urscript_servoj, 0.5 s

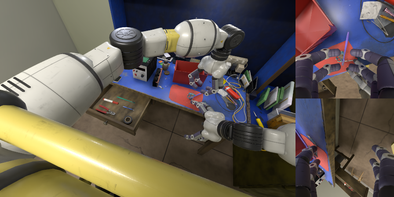R joints 86 50 -113 136 -149 54 95, 586 -146 722, 51 38 -77, -82 -7 -57, 202, tips 29 -118 234, 29 117 235, -29 117 235, -29 -116 235. L joints 93 -9 -94 50 -84 91 -63, 775 -141 835, -3 3 -100, -53 -85 -1, 31, tips 29 30 211, 29 -26 210, -29 -26 210, -29 27 210. Torso joints 542. Camera 142 25 1401, 59 21 -78, 33 -94 0
servoj([1.5064, 0.8726, -1.9657, 2.3665, -2.5958, 0.9431, 1.6639]) # right
rq_move(0) # right
set_thumb([0.029, -0.118, 0.234]) # right
set_index([0.029, 0.117, 0.235]) # right
set_middle([-0.029, 0.117, 0.235]) # right
set_ring([-0.029, -0.116, 0.235]) # right
servoj([1.6206, -0.1630, -1.6374, 0.8799, -1.4717, 1.5854, -1.0923]) # left
rq_move(216) # left
set_thumb([0.029, 0.030, 0.211]) # left
set_index([0.029, -0.026, 0.210]) # left
set_middle([-0.029, -0.026, 0.210]) # left
set_ring([-0.029, 0.027, 0.210]) # left
set_torso([0.542])

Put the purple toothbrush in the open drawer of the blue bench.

servoj([1.5077, 0.8703, -1.9649, 2.3619, -2.5828, 0.9377, 1.6616]) # right
set_thumb([0.030, -0.114, 0.235]) # right
set_index([0.029, 0.116, 0.235]) # right
set_middle([-0.029, 0.116, 0.235]) # right
servoj([1.5520, -0.1526, -1.6755, 0.8997, -1.5166, 1.5037, -1.0826]) # left
rq_move(215) # left
set_thumb([0.029, 0.028, 0.211]) # left
set_index([0.029, -0.029, 0.211]) # left
set_middle([-0.029, -0.029, 0.211]) # left
set_ring([-0.029, 0.029, 0.211]) # left
